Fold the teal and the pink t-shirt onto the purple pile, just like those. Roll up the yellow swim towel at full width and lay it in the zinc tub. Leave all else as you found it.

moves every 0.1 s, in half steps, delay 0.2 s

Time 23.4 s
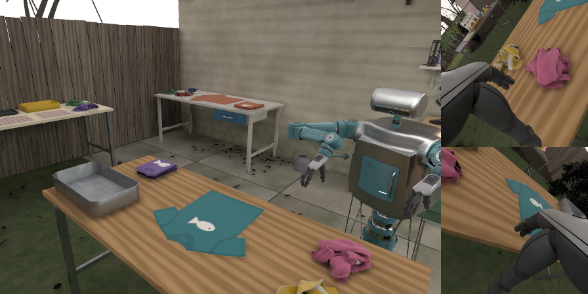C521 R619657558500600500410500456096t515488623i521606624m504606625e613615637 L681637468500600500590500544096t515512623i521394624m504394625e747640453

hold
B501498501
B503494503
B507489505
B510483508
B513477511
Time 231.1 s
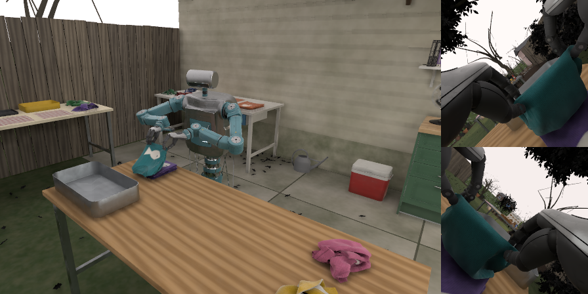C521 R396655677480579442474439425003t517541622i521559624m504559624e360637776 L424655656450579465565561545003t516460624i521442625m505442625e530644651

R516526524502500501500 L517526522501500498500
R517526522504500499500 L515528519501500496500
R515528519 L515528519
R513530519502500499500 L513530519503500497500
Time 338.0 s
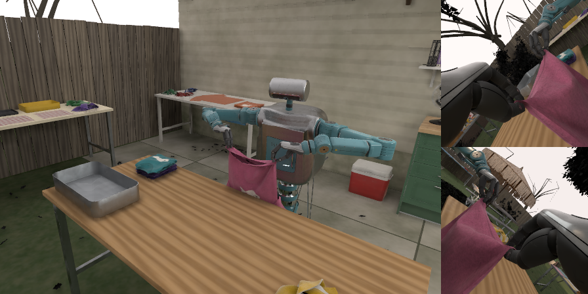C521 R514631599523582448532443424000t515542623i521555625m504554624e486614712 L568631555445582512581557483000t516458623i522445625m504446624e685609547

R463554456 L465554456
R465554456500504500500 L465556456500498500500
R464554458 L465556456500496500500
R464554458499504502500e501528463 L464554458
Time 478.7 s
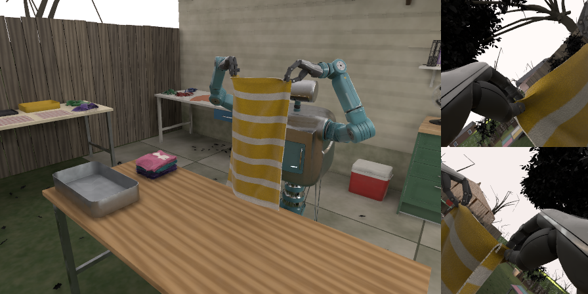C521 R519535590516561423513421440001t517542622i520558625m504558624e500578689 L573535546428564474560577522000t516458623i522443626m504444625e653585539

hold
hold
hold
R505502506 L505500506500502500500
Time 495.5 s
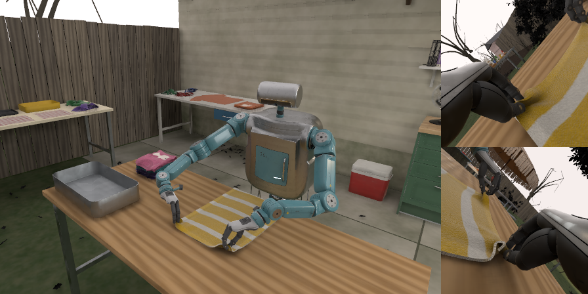C521 R457688519520585452532448421002t517540623i521557625m504557625e478639614 L514685475461591484584542534000t516459623i522444625m504445624e619661519

R498498501501502502500t499489501i500508500m500508500
R498496501503502503500t500496500i500503500m500503500
R496488507512504503500t500493500i500506500m500506500
R495478511521506506500t500497500i500503500m500502500
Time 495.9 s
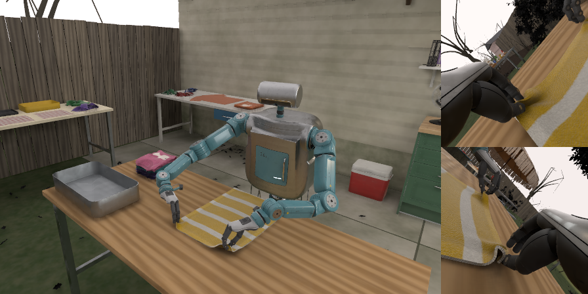C521 R456687520518586452532449420020t515530624i521564625m504564625e477639616 L514685475461591484584542534000t516459623i522444625m504445624e619661519

R494468515528508510500t500495500i500505500m500504500
R495466515532510512500
R499470510531514509500t500497500i500503500m500503500
R503476505525516507500t500497500i500503500m500503500
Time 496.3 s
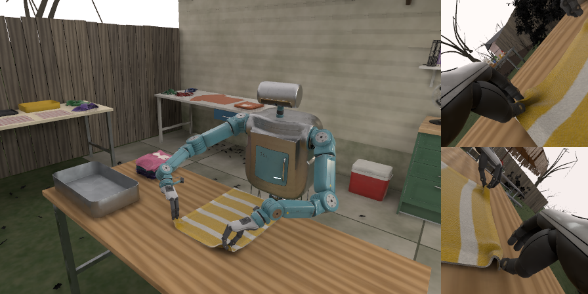C521 R455682523510594469530467410029t515525624i521569625m504568625e471631621 L514685475461591484584543534000t516459623i522444625m504445624e619661519

R507480498520518504500
R511482491518522503500m500502500e494448492
R517482486518526503500
R521484485516530503500t500498500i500501500m500501500
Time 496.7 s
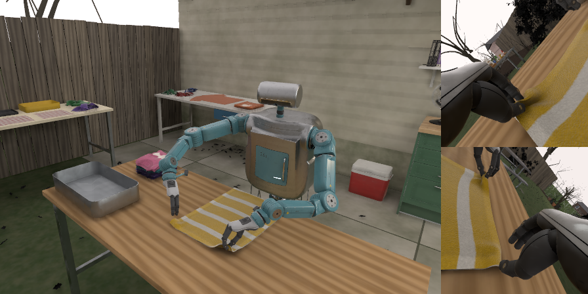C521 R456678523503599483518483403034t515523624i521572625m504571625e468621621 L514685475461591484584542534000t516459623i522444625m504445624e619662519

R521486485513532500500m500501500
R521490485511532499500m500501500
R522492482509532498500
R520496481507532498500i500501500m500501500
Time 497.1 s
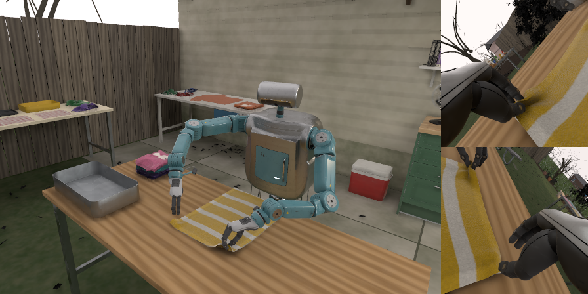C521 R460675521499600493496493400037t515521624i521572625m504572625e469610617 L514685475461591484584542534000t516459623i522444625m504445624e619662519

R518500482505532497500e520466468
R518504482504530499500m500501500
R518508480504530499500
R519512478502532499500
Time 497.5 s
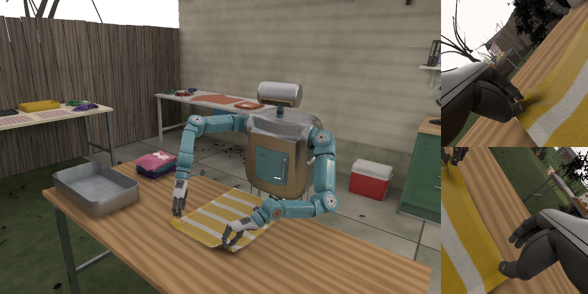C521 R464675517499600498474498403038t515521624i521573625m504573625e473603610 L514685475461591484584542534000t516459623i522444625m504445624e619662519

R518516476502532499500
R518520474500530500500t500499500i500501500
R516522475500528500500
R514520479500524500500e523524471
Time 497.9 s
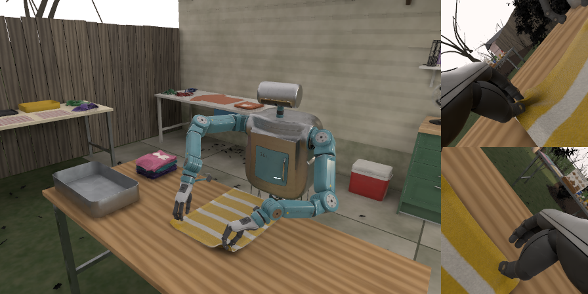C521 R468678512500600500453499412038t515521624i521574625m504574625e479603602 L514685475461591484584542534000t516459623i522444625m504445624e619662519

R511514484500518500500e514530481
R507512490500512500500
R502506494500506500500
hold
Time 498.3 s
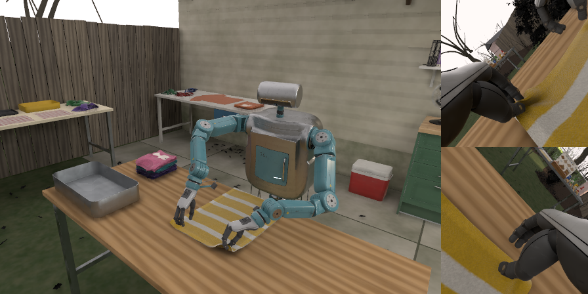C521 R470681509500600500441500419039t515520624i521574625m504574625e482608598 L514685475461591484584542534000t516459623i522444625m504445624e619662519

R500500500
hold
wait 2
R500504500
R500508500502502499500t500499500m500501500
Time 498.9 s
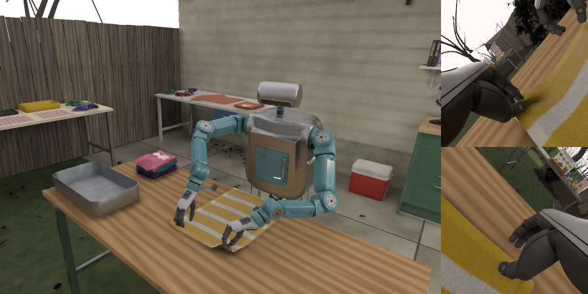C521 R470682508500600500441500420039t515520624i521574625m504574625e483608597 L514685475461591484584542534000t516459623i522444625m504445624e619661519

R498514499
R498520499502502499500i500501500m500501500
R498526499502502499500
R498526499501502498500
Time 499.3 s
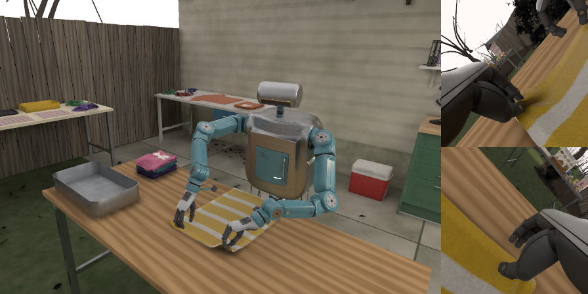C521 R470684508501600501440501420040t515519624i521574625m504575625e484610596 L514685475461591484584542534000t516459623i522444625m504445624e619661519

R500522500501500498500
R500518500
R501514498
R500512500
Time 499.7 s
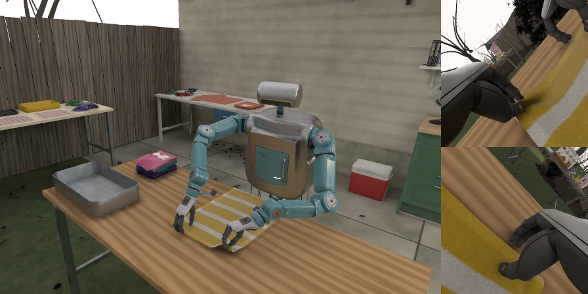C521 R470689508502600502439503421041t515519624i521575625m504575625e485614595 L514685475461591484584542534000t516459623i522444625m504445624e619661519

hold
hold
R500500500502502499500t501499501
hold
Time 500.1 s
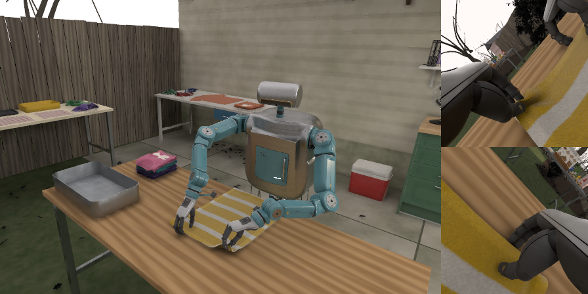C521 R470691508502600502439503421041t515519624i521575625m504575625e485615595 L514685475461591484584542534000t516459623i522444625m504445624e619661519

R500502500500500500500
Rt501499500
R500500500t500501500i500498500m500498500
Rt500505499
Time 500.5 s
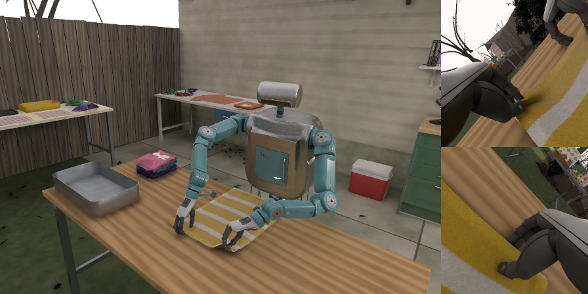C521 R470691509502600503439504421041t515519624i521575625m504575625e485615595 L514685475461591484584542534000t516459623i522444625m504445624e619661519

Rt501511498i500495499m500497499
Rt501515497i500492499m500496499
Rt501512498m500496499
Rt500509498i500494499m500496499
R500500500t500506499i500496499m500496499
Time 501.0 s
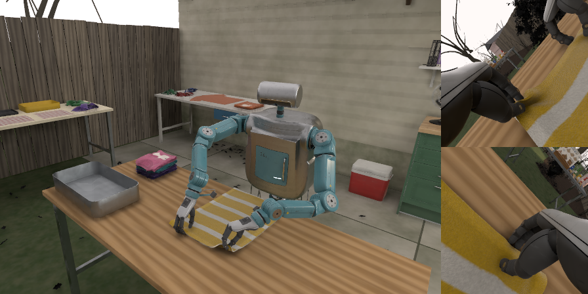C521 R470691508502600503439504421022t516532622i521567624m504570624e485615595 L514685475461591484584542534000t516459623i522444625m504445624e619661519

Rt500503500i500497500m500497500
R499500502t500499501i500500501
Rt500499501i500500501m500498501
Rt500498501
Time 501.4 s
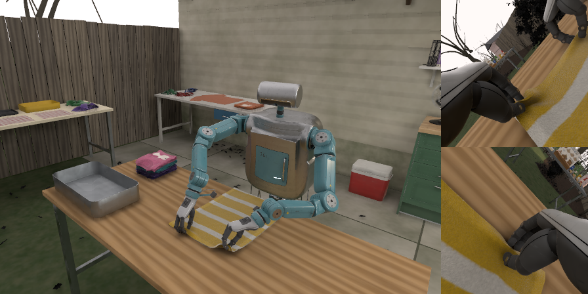C521 R470691509502600503439504421014t516537622i521564624m504567624e485615595 L514685475461591484584542534000t516459623i522444625m504445624e619661519

R502500501t499498501
Rt500500501i500499500m500498500
Rt500499501m500499500
Rt500498500i500500501
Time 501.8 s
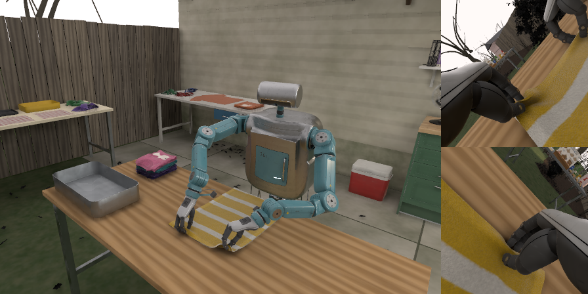C521 R470691509502600503439503421014t516535623i521564624m504564625e485615595 L514685475461591484584542534000t516459623i522444625m504445624e619661519

Rt500502500i500498500m500498500
Rt500504499i500497499
Rt500508498i500494498m500497499
R502502501t501509497i500494498m500496499
hold
R499500502t500506498i500496499
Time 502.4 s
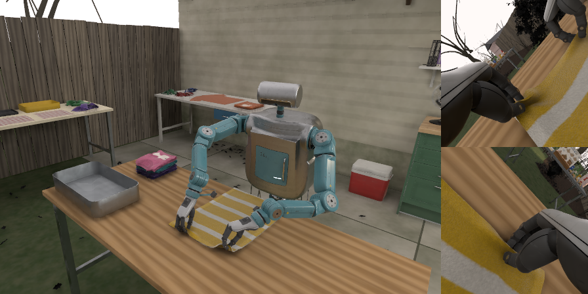C521 R470691509502600503439504421005t516540622i521559623m504561624e485615595 L514685475461591484584542534000t516459623i522444625m504445624e619661519

hold
Rm500498499
Rt500506498i499496499m500498500
R502500501
Rm500498500
Rt501507498i500495499
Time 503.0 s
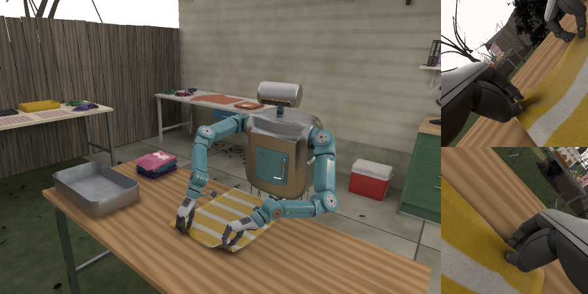C521 R470691509502600503439504421003t516540622i521558624m504559624e485615595 L514685475461591484584542534000t516459623i522444625m504445624e619661519

Rm500498499
hold
Rt501508497m500497499
Ri500495498
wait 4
R502500501
hold
hold
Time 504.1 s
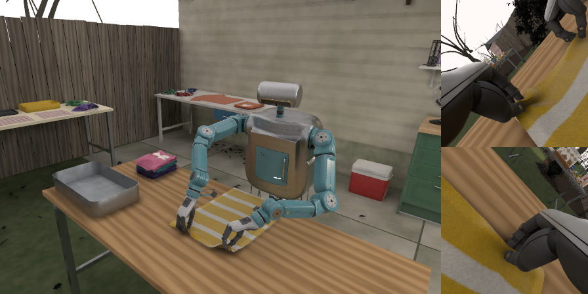C521 R470691509502600503439504421002t516540622i521558624m504558624e485614596 L514685475461591484584542534000t516459623i522444625m504445624e619661519

hold
L499502496501500498500
L497504489
R500502500 L494506484501500496500t500492497i499508497m500502499
L494506484502500494500t499501500i499502499m500498500
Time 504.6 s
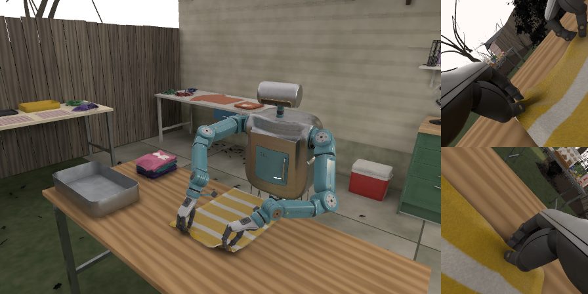C521 R471691509502600503439503421002t516540622i521558624m504558624e485614596 L514685474461591484584542535000t516459623i522444625m504445624e618661518

L495504488502500494500t499507501i500496500m500495501
L498500493502498494500t499507501i500497500m500496501
L499500496502498494500t499511501i500492500m500493501
L499500496t500505500i500497500m500498500
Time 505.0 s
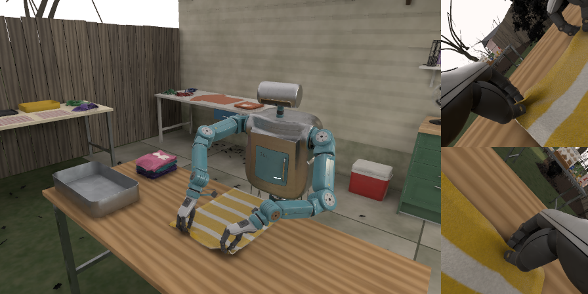C521 R471691509502600503439503421002t516540622i521558624m504558624e485614596 L513686472465593485586538535008t515464624i521441625m504441625e615659517

L499502496503500497500t500507500i500493500m500494500
L499502498503498497500t500501500i500498500m500498500
L498500499501498496500t500506500i500494500m500493500
L498498499501498496500t500502500i500498500m500497500
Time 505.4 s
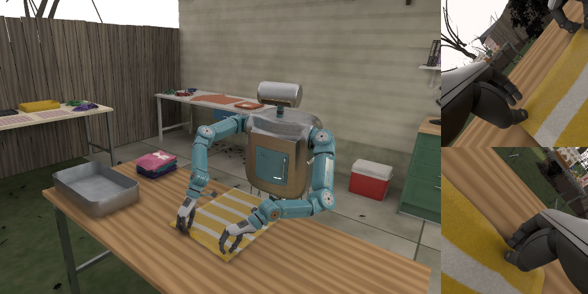C521 R471691509502600503439503421002t516540622i521558624m504558624e485614596 L513686471468594487586535537022t515471624i521435625m504435625e614658516

L499498498501498496500t500506500i500494500m500494500
L498500499502498494500t500502500i500498500m500498500
L498498499504496493500t500506500i500495500m500495500
L496494501505494489500t500502500i500498500m500498500
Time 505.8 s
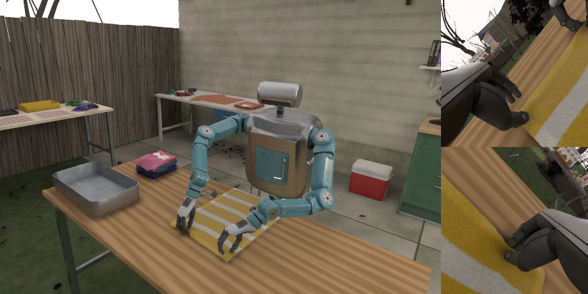C521 R471691509502600503439504421002t516540622i521558624m504558624e485614596 L513686471471595487587532538031t515476624i521430625m504430625e612657516

L489484503509486484500t500505500i500496500m500496500
L481474507511480478500i500497500
L477478514513476479500
L476490518512474481500
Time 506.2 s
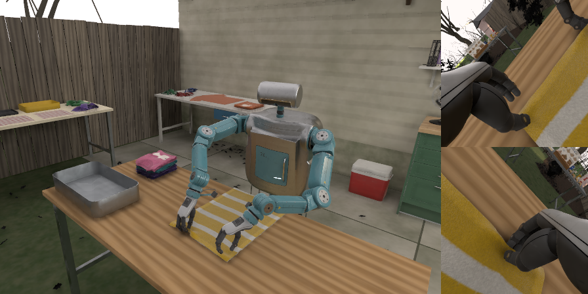C521 R471691509502600503439504421002t516540622i521558624m504558624e485614596 L511683471483598491586519548039t515480624i521426625m504426625e605653516

L474500524511472484500
L471504527510474486500
L473508529507476490500
L474510530507478492500
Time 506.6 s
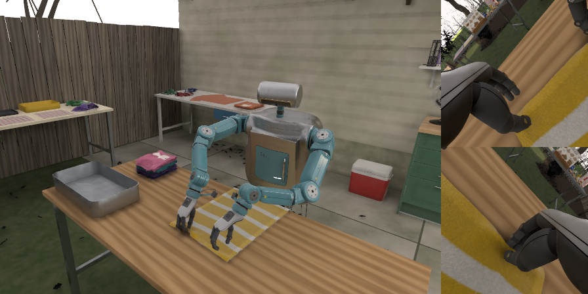C521 R471691509502600503439504421002t516540622i521558624m504558624e485614596 L506682476496600497576504565041t515481624i521425625m504425625e594648518

L480512525506482495500
L485508516503488497500
L493504508501494498500
hold
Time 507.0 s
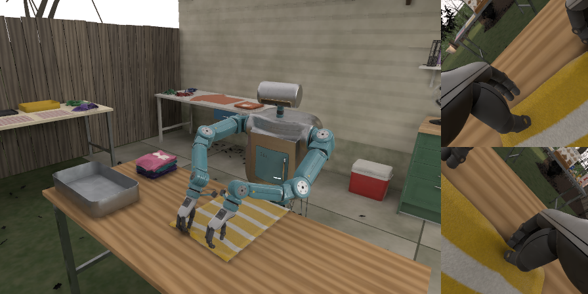C521 R471691509502600503439504421002t516540622i521558624m504558624e485614596 L502684482501600501567499574041t515481624i521425625m504425625e587647522

L500502500
hold
hold
L499502498
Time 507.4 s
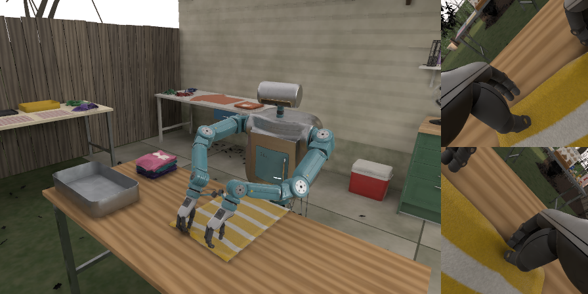C521 R471691509502600503439504421002t516540622i521558624m504558624e485614596 L502685482501600501566499575041t515481624i521425625m504425625e586647523

L498508493502504499500
L497514491
L497518491502504499500
L498520493501504498500
L497518497
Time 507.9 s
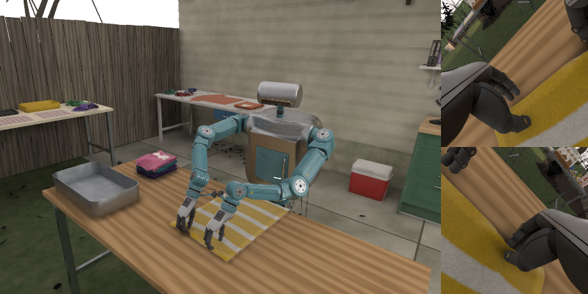C521 R471691509502600503439504421002t516540622i521558624m504558624e485614596 L501687481502600502568497573041t515481624i521425625m504425625e585645523

L498514499
L500510500
L500506500
hold
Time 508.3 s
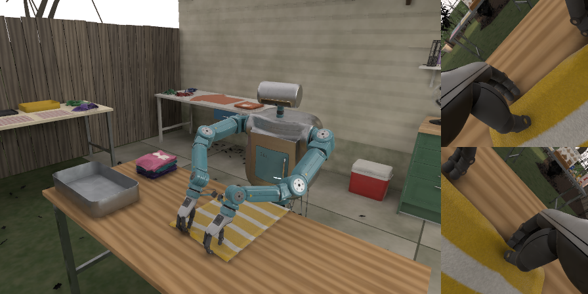C521 R471691509502600503439503421002t516540622i521558624m504558624e485614596 L501690480503600502569496572041t515481624i521425625m504425625e584645523

hold
Lt501499500
Lt501495500i500503500m500502500
Lt501497500i500502500
L502502501t500497500i500502500
Lt501492499i500505499m500503499
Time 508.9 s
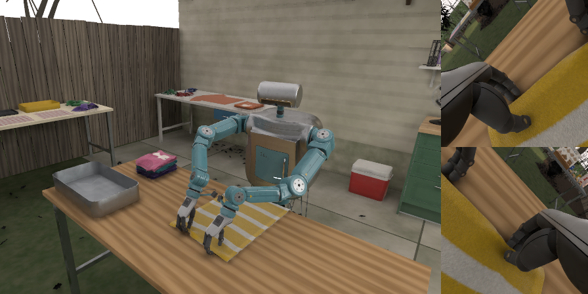C521 R471691509502600503439503421002t516540622i521558624m504558624e485614596 L501691480503600502569496572038t515480624i521426625m504426625e584645524

Lt501487498i500508499m500505499
Lt501486497i500509498m500505499
Lt501489497i499507498m500505499
L500500500t500494499i499505499
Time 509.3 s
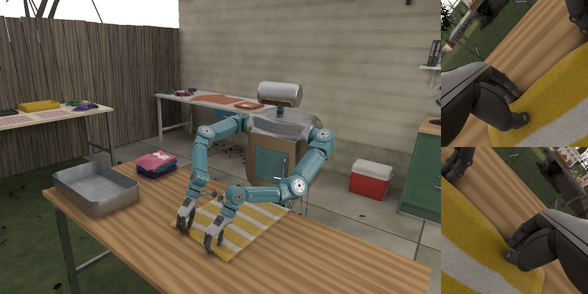C521 R471691509502600503439503421002t516540622i521558624m504558624e485614596 L501691480503600502569496572025t516472623i521432625m504430625e584646523

Lt500495499i500504499m500504499
L502500501m500503500
Lt500496499i500504500m500503500
L502502501t500496499i500504500m500503500
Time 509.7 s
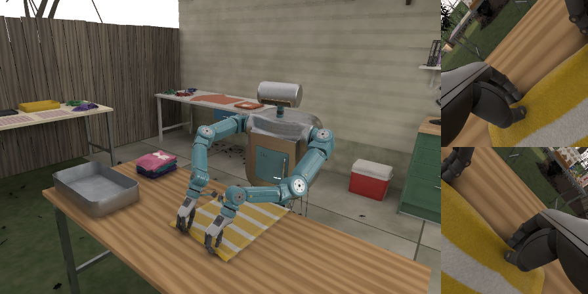C521 R471691509502600503439504421002t516540622i521558624m504558624e485614596 L501691480503600502569497572012t516464622i521438623m504435624e585646523

hold
Lt500495499i500504499m500503500
L502502501i500504499
Lt500494499i500505499m500503500
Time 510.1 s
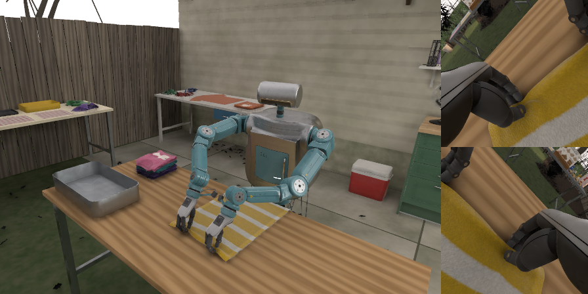C521 R471691509502600503439503421002t516540622i521558624m504558624e485614596 L501690480502600502569497572009t516462622i521440624m504437624e585646523

Lm500503499
L499500502t500495499i500503499m500503499
Li499503499m500503499
hold
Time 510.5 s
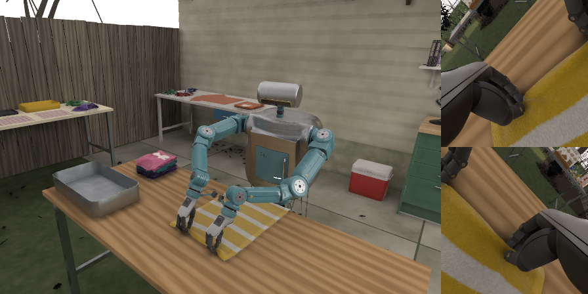C521 R471691509502600503439503421002t516540622i521558624m504558624e485614596 L502691481503600502569496572003t516459622i521444623m504440624e585646523

L500500500t500495499i500503500m500503500
Lm500503499
L502500501m500504499
Lt500494498i500504499m500505499
hold
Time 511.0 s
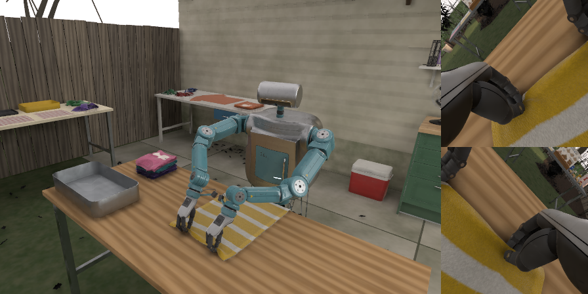C521 R471691509502600503439503421002t516540622i521558624m504558624e485614596 L502691481503600502569497572000t516458622i521445623m504440625e585647523

Lt500493498
Li499504499m500504498
L501502502m500505498
Lt500493498
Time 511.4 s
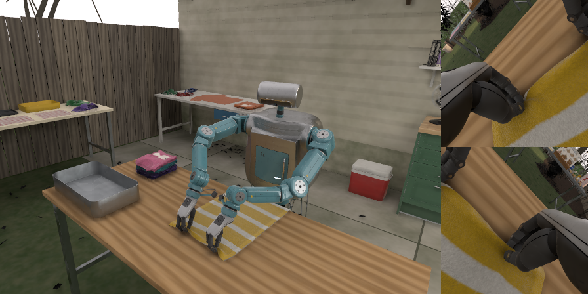C521 R471691509502600503439503421002t516540622i521558624m504558624e485614596 L502690481503600502569497572000t516457622i521447623m504442625e586647523

Li500504499
Lt501494498
Lt501493497i500505498m500503499
Lm500503499
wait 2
R500496500498500501500 L500498500499500502500
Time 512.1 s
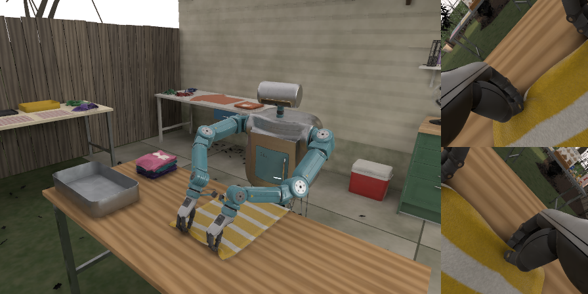C521 R471691509502600503439503421002t516540622i521558624m504558624e485614596 L502690481503600502569497572000t515456622i521447624m504445624e586647523

R501492502495498503500 L500494500496500505500
R501488502492498506500e485494514 L502488501492500506500
R501482502491498508500e485494516 L504482501489500507500
R501480502489498509500 L503480503488500511500i500506498
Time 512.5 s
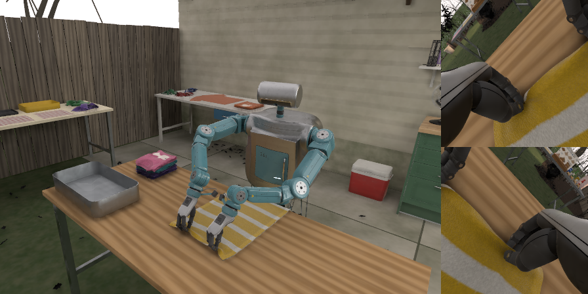C521 R471689509500600499440499420002t516540622i521558624m504558624e483613597 L502689481500600499569500572000t515455622i521447624m504447623e588649523

R501480502486498511500 L503480503488500513500
R503482505485498510500 L505484506488500513500t500506503i500498502m500499502
R505484506485498510500 L504484507488500513500t500503503i500501502m500502502
R506486508486500511500 L508484509486500512500i500502501
